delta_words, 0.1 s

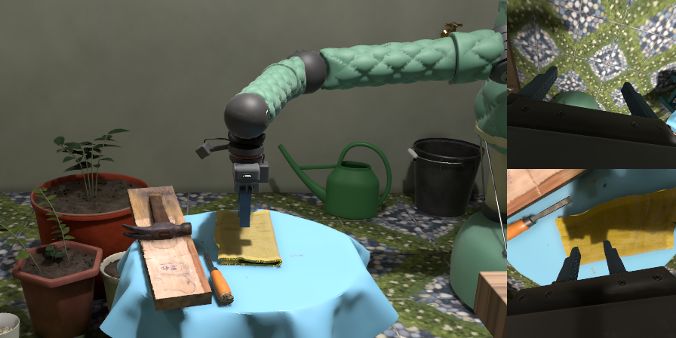R -2 518 1209, 0 100 0, -6 0 100, 40. L 966 367 1039, 0 100 0, -100 0 -8, 110. Camera 1016, 1 33 95, 100 -3 0

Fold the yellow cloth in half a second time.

R right 7 down 7 near 36 tipaway 0 L right 0 tipaway 0
